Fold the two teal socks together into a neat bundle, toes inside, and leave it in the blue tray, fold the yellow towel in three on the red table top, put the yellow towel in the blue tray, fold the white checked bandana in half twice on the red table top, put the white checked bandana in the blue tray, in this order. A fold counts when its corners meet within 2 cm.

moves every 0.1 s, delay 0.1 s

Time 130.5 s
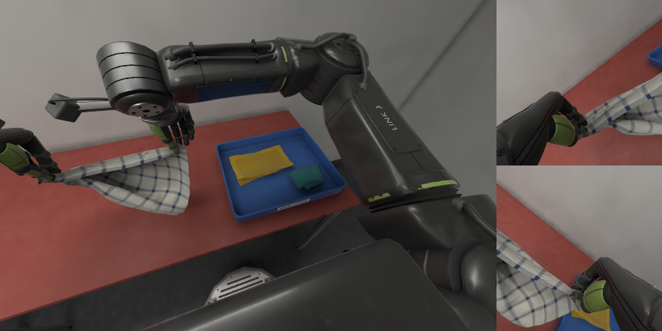C551 R452575331501600500470501595000t515537624i521550625m505550625r487547621l472549609e534533331 L391574312500600499531499405000t515465625i521451625m504449625r487453621l472451609e366552224

R490511537 L489511537
R489512537 L489511536e503504527
R489512536 L490511534e504504526
R490515534 L490514533e505505526
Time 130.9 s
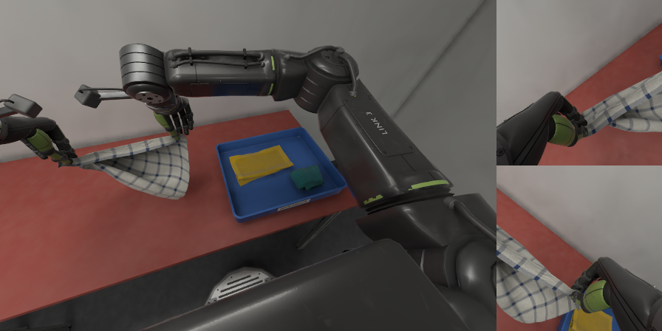C551 R447581347501600499470501595000t515537624i521550625m505550625r487547621l472549609e532538330 L386580327500600499531499405000t515465625i521451625m504449625r487453621l472451609e367554235

R491518533 L491519532e506508525
R491523531 L491522531e506509522
R492525529 L491525528
R494531522 L493530521
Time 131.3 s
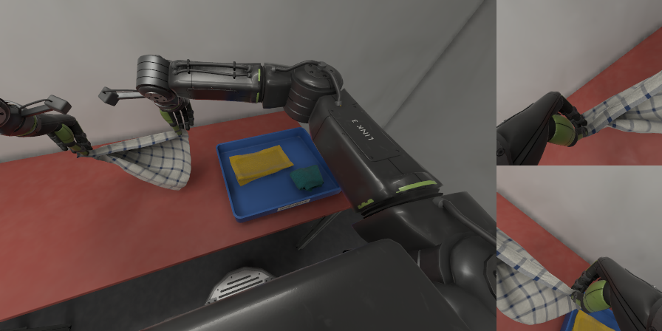C551 R443591361501600499469502595000t515537624i521550625m505550625r487547621l472549609e528544330 L382590341500600499531499405000t515465625i521451625m504449625r487453621l472451609e370557245

R497534514e494518499 L497534513
R501537502e498517500 L501537501
R504538492 L503537491
R506537484 L505535484
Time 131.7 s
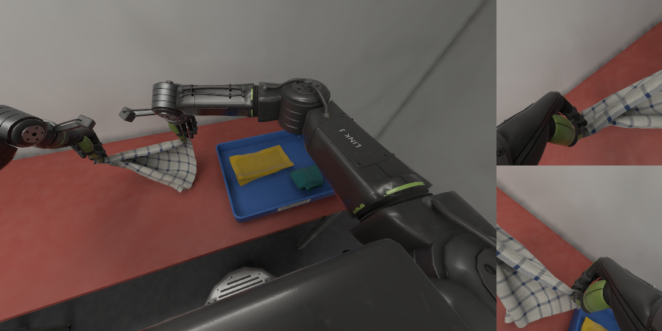C551 R442607363501600499469501595000t515537624i521550625m505550625r487547621l472549609e527552330 L381606343500600499531499405000t515465625i521451625m504449625r487453621l472451609e371563245

R507536481 L507534481500500500500
R508534479 L508533478
R509533477e504517499 L509533476
R509531475e504514499 L509531475
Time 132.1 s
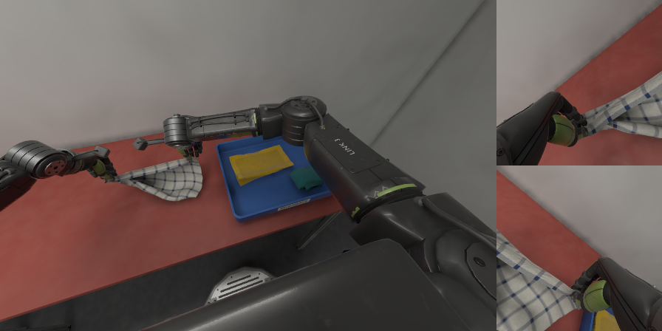C551 R445623354501600500469501595000t515537624i521550625m505550625r487547621l472549609e530561331 L384622335500600499531499405000t515465625i521451625m504449625r487453621l472451609e369568237

R510530474499500500500 L509529474
R510531473 L510530473
R510528473 L509528473
R510529473 L509528473
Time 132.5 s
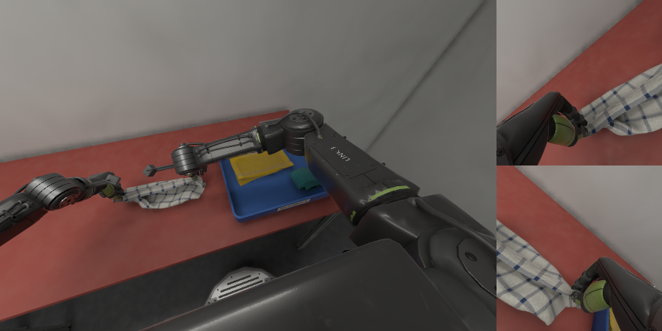C551 R448636343500600499469501595000t515537624i521550625m505550625r487547621l472549609e531568330 L388635323500600499531499405000t515465625i521451625m504449625r487453621l472451609e369570229

R510527475e500516496 L510525474
R508522478e499513496 L508521478
R506516484e499509497 L506516484
R504509491e499506498 L503509491
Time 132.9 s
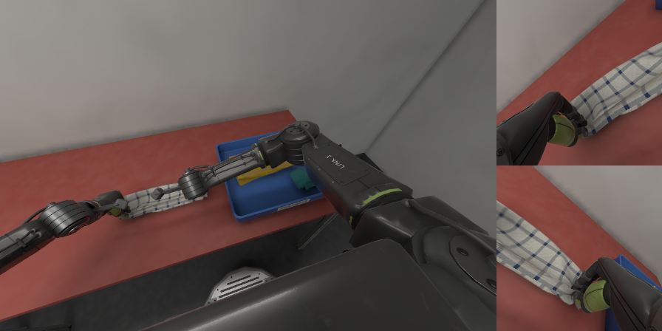C551 R451647334500600499469501595000t515537624i521549625m505550625r487547621l472549609e531574328 L391645314500600499531499405000t515465625i521451625m504449625r487453621l472451609e369572224

hold
hold
hold
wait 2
L501500499502501501500
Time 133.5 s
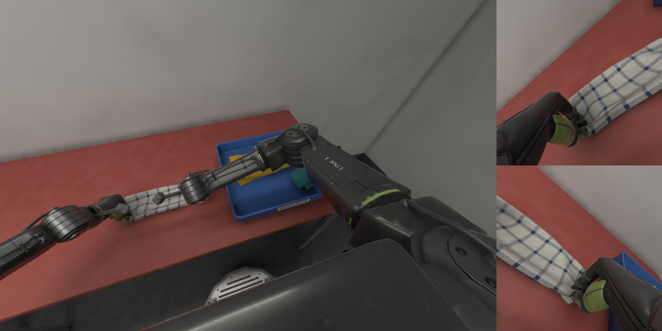C551 R452647333500600499469501595000t515537624i521549625m505550625r487547621l472549609e531575328 L391646314500600499531499405000t515465625i521451625m504449625r487453621l472451609e369572224

L501502499505501502500
L501502498507501503500
L502502498507500502500
L501501498505500502500
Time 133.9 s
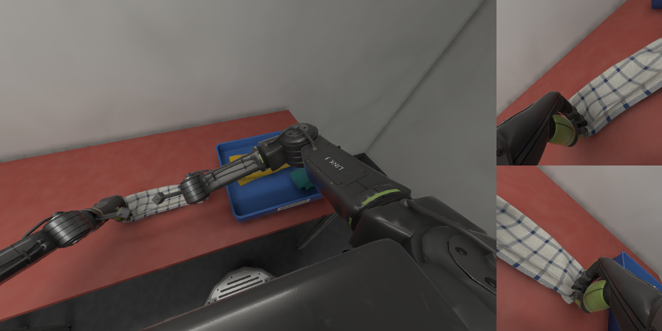C551 R452647333500600499469501595000t515537624i521550625m505550625r487547621l472549609e531575328 L391647314498600507530507405000t515465625i521451625m504449625r487453621l472451609e369572221

hold
hold
L500501499500500500500
hold
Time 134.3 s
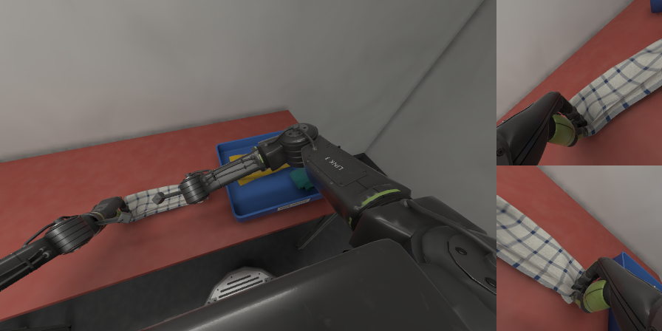C551 R452647333500600499469501595000t515537624i521549625m505550625r487547621l472549609e531575328 L391647314497599510530510405000t515465625i521451625m504449625r487453621l472451609e369573221

L500500499
hold
L501500498t502479492i499509497m500504498r500498501l500498500
L502500495t501492496i500494501m500494499r499488502l498491501
L503500492t501508499i500483501m500487500r499476502l499480501
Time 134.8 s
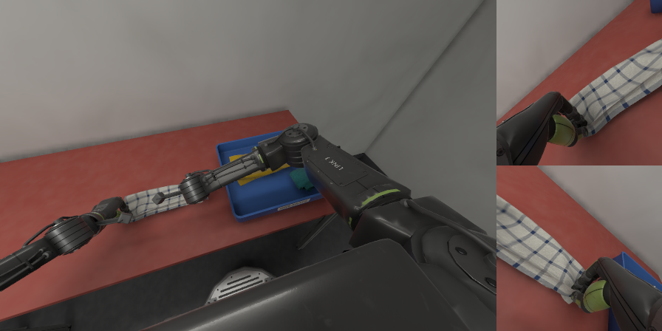C551 R452647333500600499469501595000t515537624i521549625m505550625r487547621l472549609e531575328 L391647313497599510530511405001t515465625i521451625m504447625r487450622l472448609e369572220

L504500492t500514499i500479500m500484500r499475501l500479500
L505499492t500517500i499480498m500484500r501485499l501487499
L505499492t500509500i500489499m500490500r501495498l501492499
L504499493l501496499
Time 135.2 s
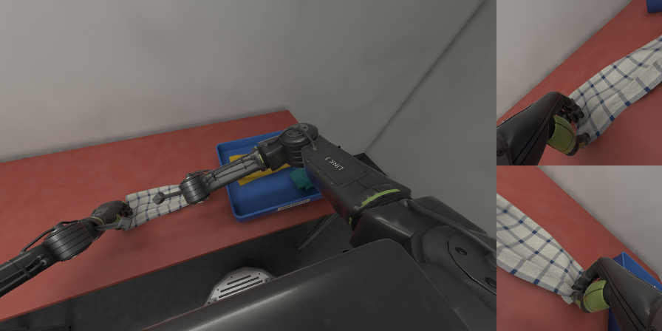C551 R452647333501600499469501595000t515537624i521549625m505550625r487547621l472549609e531575328 L393648310497599510530510405035t515478624i521428625m504429625r487427622l472428609e369572218

L504498493m500499500l501497500
L505499493
L505500493
L506500493
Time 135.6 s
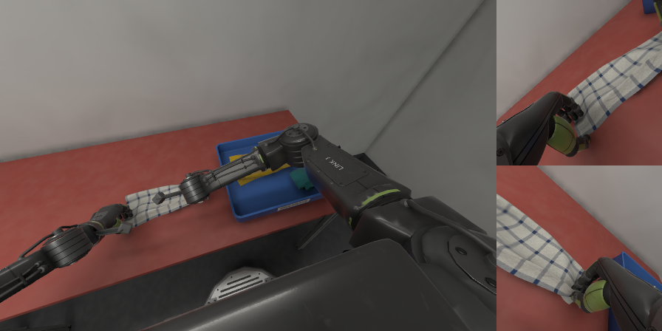C551 R452647333500600499469501595000t515537624i521549625m505550625r487547621l472549609e531575328 L394648307497599510530510405036t515479624i521427625m504428625r487427621l472425609e369571216

L506500493
L505501494
L505501493
L506501492t500502501
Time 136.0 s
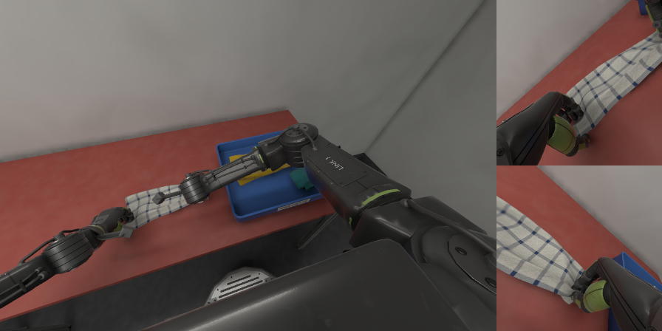C551 R452647333500600499469501595000t515537624i521549625m505550625r487547621l472549609e531575328 L396648304497599510530511405034t515477624i521427625m504428625r487427621l472425609e369571215

L506502492
L505502494
Lt500505501
Lt500507501
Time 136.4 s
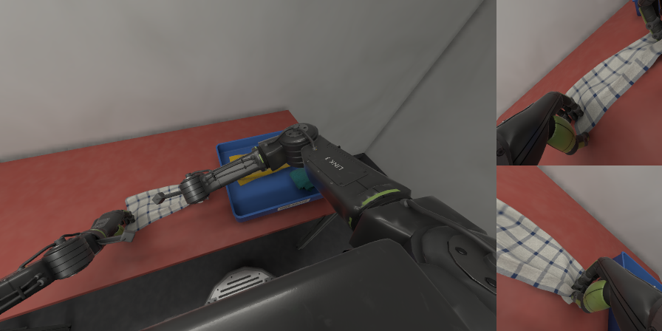C551 R452647333500600499469501595000t515537624i521549625m505550625r487547621l472549609e531575328 L397648303497599510530510405032t515475624i521427625m504428625r487427621l472425609e368570215

Lt500508501
Lt501509502
L502498499500499500500
L502493501500498500500t501509501
L500491505501497500500
L500493508501495500500t500499499
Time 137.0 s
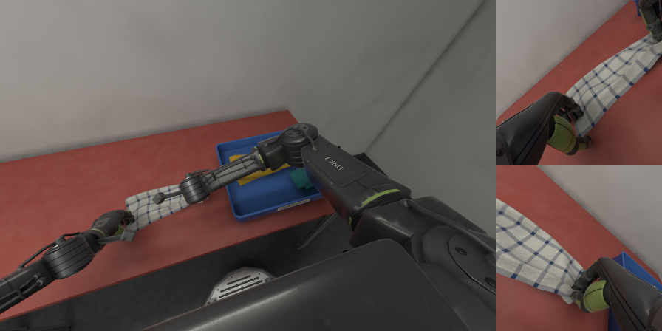C551 R452647333500600499469501595000t515537624i521549625m505550625r487547621l472549609e531575328 L397647303497599510532510406041t515483625i521427625m504428625r487427621l472425609e369570215

L500499508500494500500t500496499
L500504506500495500500t500495499
L500504503500496500500
hold
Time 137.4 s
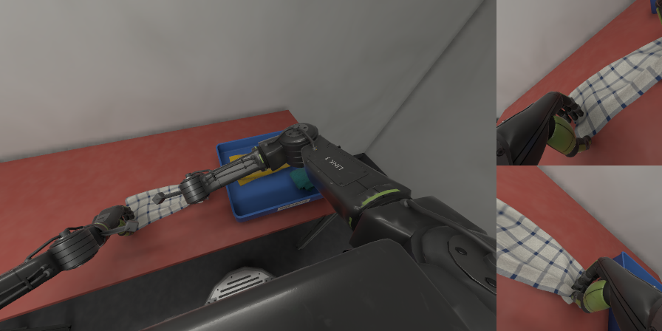C551 R452647333500600499469501595000t515537624i521549625m505550625r487547621l472549609e531575328 L397647306497599510539510409037t516480624i521427625m504428625r487427621l472425609e369573218

hold
hold
L502500500
hold
L501501500
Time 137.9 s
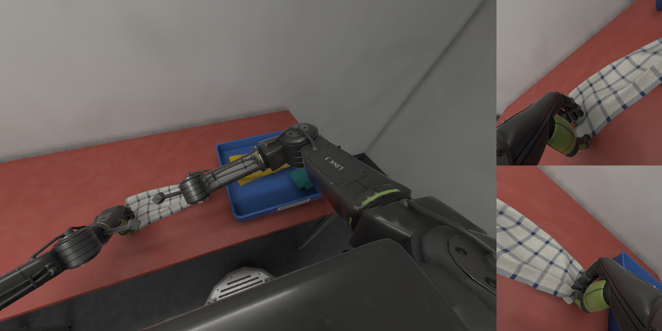C551 R452647333500600499469501595000t515537624i521549625m505550625r487547621l472549609e531575328 L397648306496599510540510409036t516479624i521427625m504428625r487427621l472425609e369574218

hold
L501501499
hold
Lt499500501
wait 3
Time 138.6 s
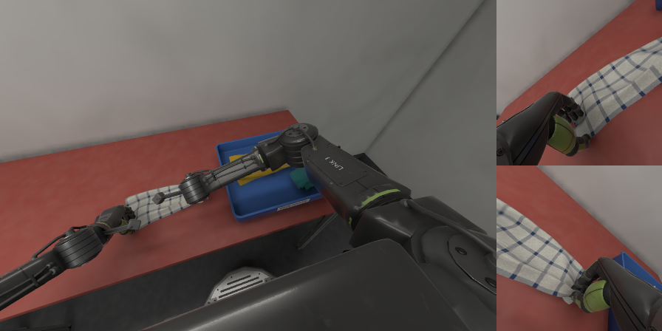C551 R452647333500600499469501595000t515537624i521549625m505550625r487547621l472549609e531575328 L397648307497599509540510409036t515478625i521427625m504428625r487427621l472425609e369574218

hold
L501501498
L503501496
L505501494
L505501493
L506501493t500503500
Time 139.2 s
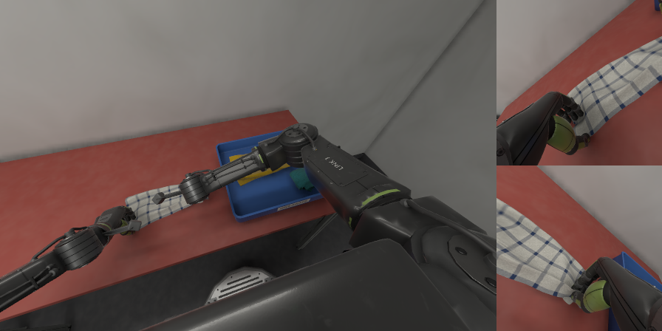C551 R452647333500600499469501595000t515537624i521549625m505550625r487547621l472549609e531575328 L398648305496599510540510409033t514476624i521427625m504428625r487427621l472425609e369574218

L506501494t500504500
L506501494t501505500
L505501494
L504501494t501505501
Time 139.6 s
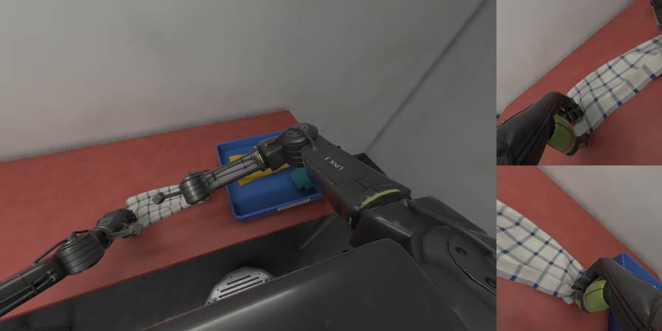C551 R452647333500600499469501595000t515537624i521549625m505550625r487547621l472549609e531575328 L399648303496599510540510409034t515477624i521427625m504428625r487427621l472425609e369574217

L503501496
Lt500505501
hold
Lt500506501
L502498500499500500500
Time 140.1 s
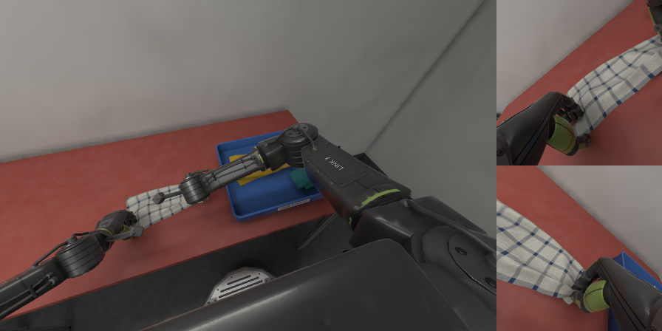C551 R452647333500600499469501595000t515537624i521549625m505550625r487547621l472549609e531575328 L400648303496599510540510409035t515477624i521427625m504428625r487427621l472425609e369574217

L501491503496500499500t501506501
L500488507495500498500
L500491510495500498500t500498500
L501495509t500496499
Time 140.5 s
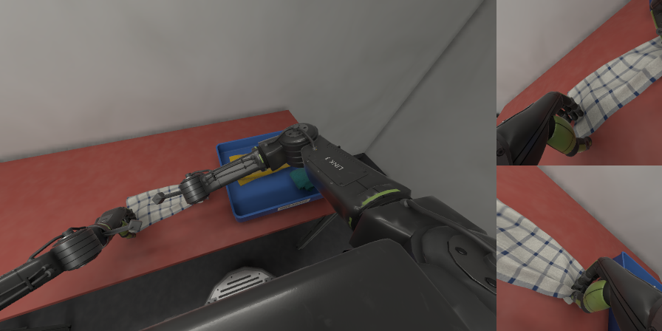C551 R452647333500600499469501595000t515537624i521549625m505550625r487547621l472549609e531575328 L400645304498600504540504409040t516483625i521427625m504428625r487427621l472425609e369573220

L501497505499500500500
hold
hold
Lt499500500
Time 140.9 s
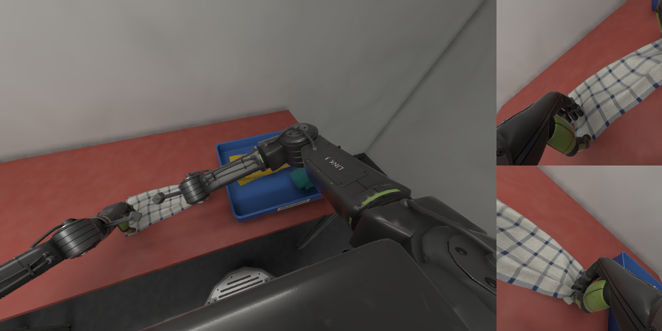C551 R452647333500600499469501595000t515537624i521549625m505550625r487547621l472549609e531575328 L400644306499600502540502409036t516479624i521427625m504428625r487427621l472425609e369574221

L501503499
L500510500499500499500
L500512500
L501508500
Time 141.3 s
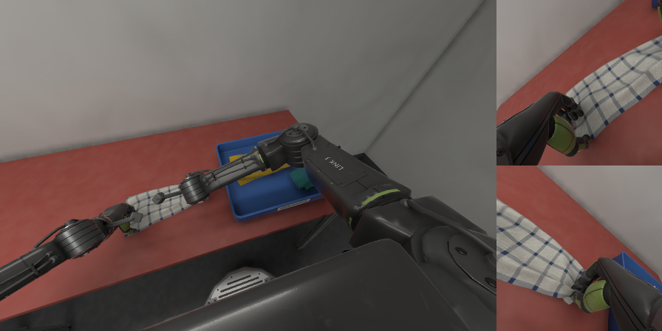C551 R452647333500600499469501595000t515537624i521549625m505550625r487547621l472549609e531575328 L399648307500600501540501409036t515479624i521427625m504428625r487427621l472425609e370575221

L501505499
L501505498
hold
L501504498m500499501
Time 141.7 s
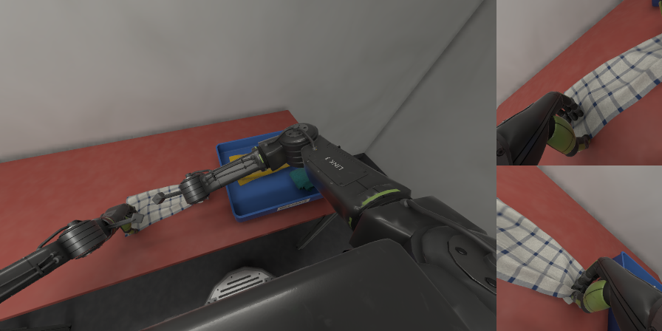C551 R451647334500600499469501595000t515537624i521549625m505550625r487547621l472549609e531575329 L399649307500600502540502409036t515479624i521428625m504428625r487427621l472425609e369576222

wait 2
L501504499t500496500i500504500m500504500r500505500l500504500
L500503500
L500503500t500495500i500504500m500504500r500505500l500505500
L500503500t500496500i500504500m500504500r500505500l500505500
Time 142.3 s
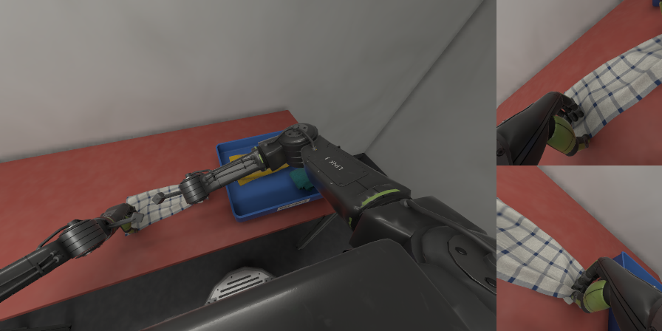C551 R451647333500600499469501595000t515537624i521549625m505550625r487547621l472549609e531575328 L399648308500600502540502409030t515477624i521431625m504432625r487431621l472429609e369576222

L500504500t500496500i500504500m500504500r500505500l500505500
L500504500t501496500m500504500r500505500l500506500
L500503500t501495500i500504500m500504500r500505500l500506500
L500503501m500504500r500505500l500506500
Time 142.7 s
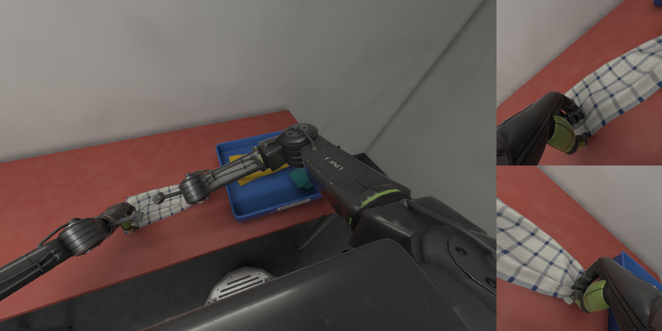C551 R451647333500600499469501595000t515537624i521549625m505550625r487547621l472549609e531575329 L398648308500600501540501409023t515474624i521435625m504436625r487437621l472435609e369576222

L500504501t500495500i500503500m500504500r500505500l500506500
L500504501t500495500i500503501m500504501r500505500l500506500
L500504501t500494500i500503501m500504501r500505500l500506500
L500503501t501494499i500504500m500504500r500505500l501506500
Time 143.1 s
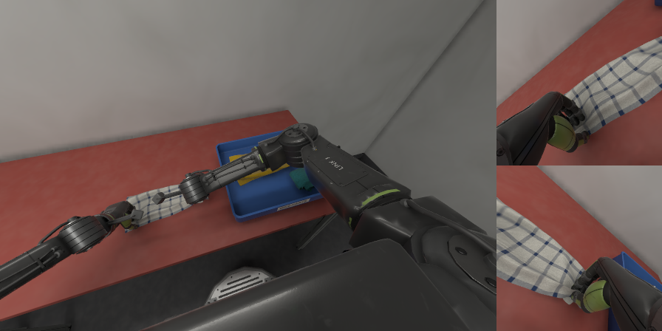C551 R451647334500600499469501595000t515537624i521549625m505550625r487547621l472549609e531575329 L398648310500600501540501409014t514470625i521440625m504442625r487444622l472443610e370576223

L500503501t500494500i500505500m500505500r500505500l501506500
L500504501t500495500i500504500m500505500r500505500l501505500
L500504500t500495500i500504500m500504500r500505500
L499504500t500492499i500504500m500505500r500504500
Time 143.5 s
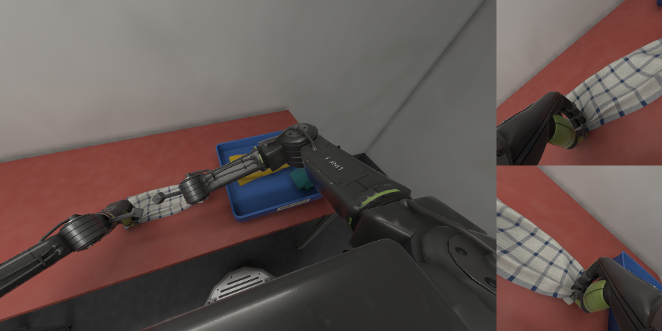C551 R451647333500600499469501595000t515537624i521549625m505550625r487547621l472549609e531575329 L398648311500600501540501409005t515466625i521446625m504447625r487450622l473450610e370577224

L499503501t500491499i500505500m500505500
Li500505500
Lt501495499m500501500
Lt501486496i500506498m500504498
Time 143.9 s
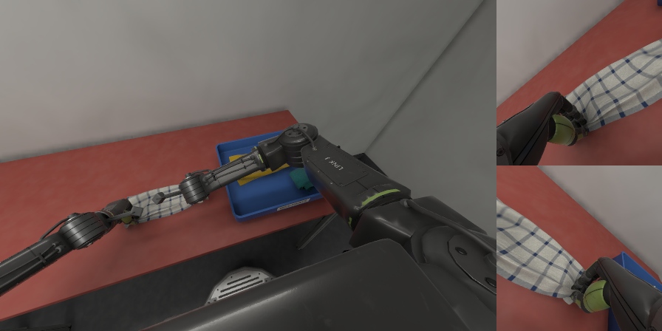C551 R451647334500600499469501595000t515537624i521549625m505550625r487547621l472549609e531575329 L397648311500600501540501408000t514465626i521449626m504451626r487453622l473451610e370577224

Lt502478492i499509496m500506497
Lt503473490i499512495m501507497
hold
hold
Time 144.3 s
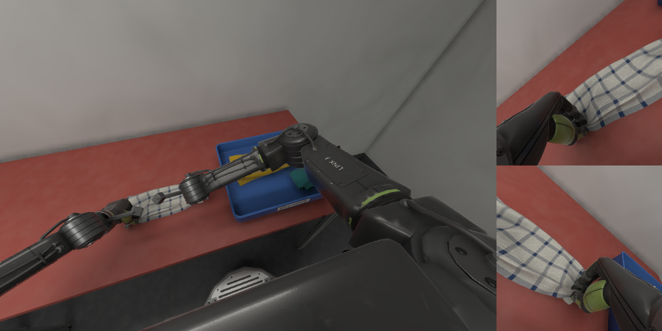C551 R451647334500600499469501595000t515537624i521549625m505550625r487547621l472549609e531575329 L397648311500600501540501409000t516464626i523449626m505451626r487453622l473451610e370577224

hold
hold
R501486501 L501488500500502500500m500507496
R500472503501500500500 L500473502499503500500
R500464503 L498460504500503501500
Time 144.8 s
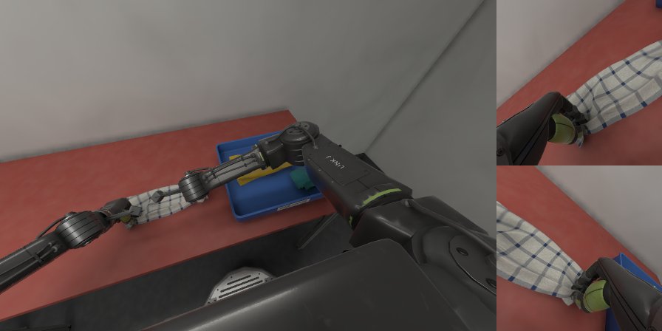C551 R452642334500600500469501595000t515537624i521549625m505550625r487547621l472549609e532572329 L397643311500600500538500408000t516461625i523449626m505452625r487453622l473451610e369574223

R500461501e500478505 L498456503500503500500
R500459499e500475505 L498455502499503500500
R500458498e500477504 L497456502
R500457497e500478503 L497456501500502500500
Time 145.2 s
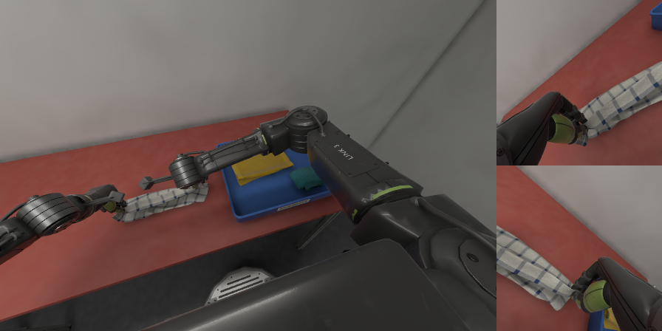C551 R451624334500600500469500595000t515537624i521549625m505550625r487547621l472549609e532562331 L396624313500600500535500406000t516461625i523449626m504452625r487453622l473451610e367567222

R500457495e499478502 L496456500500503500500
R501457493e498478501 L497456498
R501457492e498477501 L498457497499501500500
R502457491e499476500 L500457495499501500500e499495500
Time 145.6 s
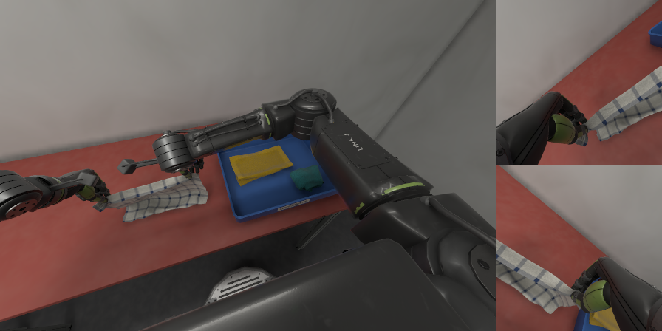C551 R451606332500600500470500595000t515537624i521549625m505550625r487547621l472549609e532553332 L394606312499600499532500405000t516461625i523449626m504452625r487453622l473451610e367561220

R503457490e499477499 L501457494500501500500e499491499
R504457489e499477498 L502457491e499487497
R504458489 L504457490
R505459489 L505458489
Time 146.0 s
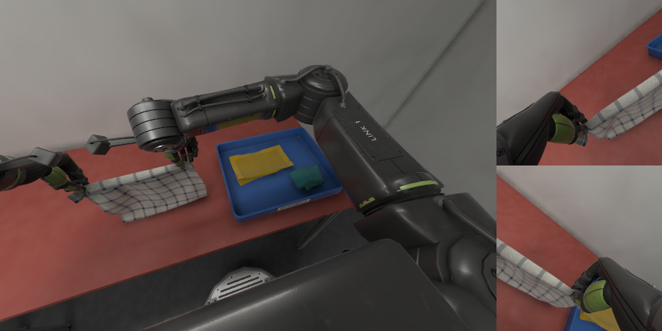C551 R452587328500600500469500595000t515537624i521549625m505550625r487547621l472549609e532542331 L394587309499600500531500405000t516461625i523449626m504452625r487453622l473451610e366556219

R505460489e499472495 L505459490
R504467490e501469494 L504466491
R503474492e501475494 L503474493
R502486495 L503486496
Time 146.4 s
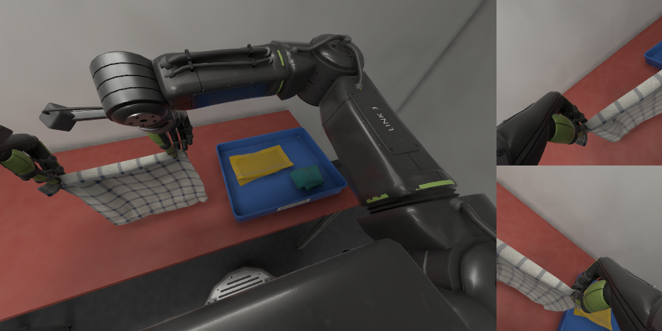C551 R453573324500600500469500595000t515537624i521549625m505550625r487547621l472549609e532530329 L395572305499600499531500405000t516461625i523449626m504452625r487453622l473451610e366553221

R502494498
hold
hold
hold
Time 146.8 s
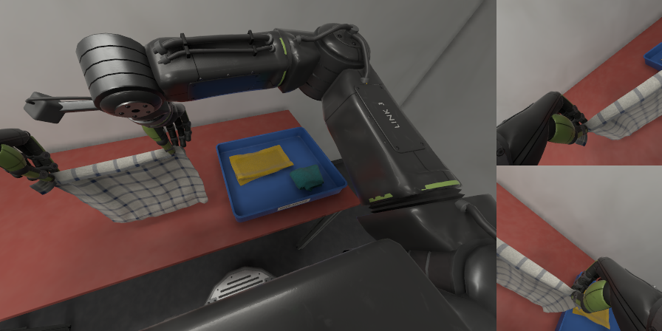C551 R453571323501600500470501595000t515537624i521549625m505550625r487547621l472549609e532529329 L396571305499600499531499405000t516461625i523449626m504452625r487453622l473451610e366553222

hold
hold
hold
L501499499
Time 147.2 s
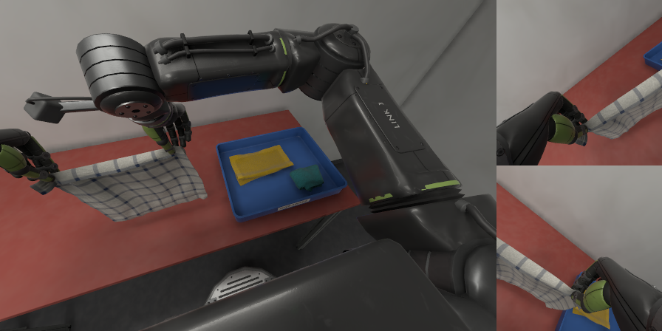C551 R453571323501600500470501595000t515537624i521549625m505550625r487547621l472549609e532529329 L396571305499600499531500405000t516461625i523449626m504452625r487453622l473451610e366553222

hold
hold
hold
hold
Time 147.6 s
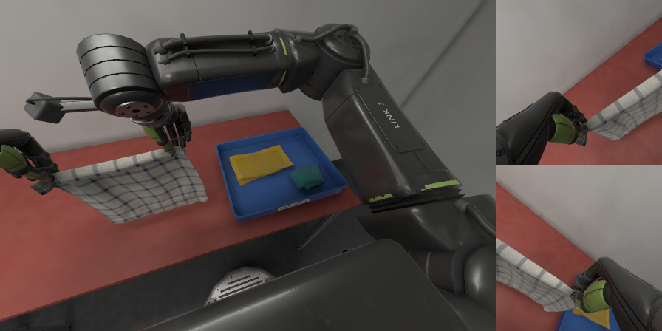C551 R453572323501600500470501595000t515537624i521549625m505550625r487547621l472549609e532529329 L396571305499600499531499405000t516461625i523449626m504452625r487453622l473451610e366553222

hold
hold
hold
hold
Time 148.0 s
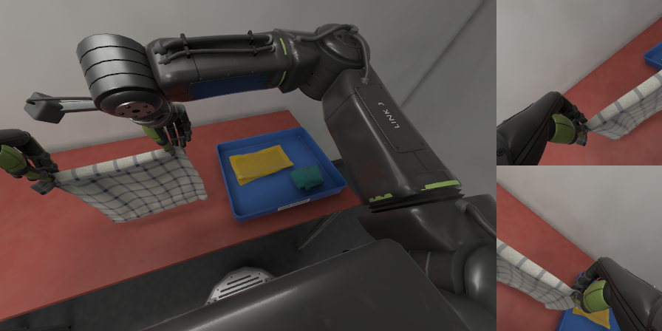C551 R453572323501600500470501595000t515537624i521549625m505550625r487547621l472549609e532529329 L396571305499600499531499405000t516461625i523449626m504452625r487453622l473451610e366553222

hold
hold
R503513495 L503511495
R504526493500499501500 L503524492500500499500
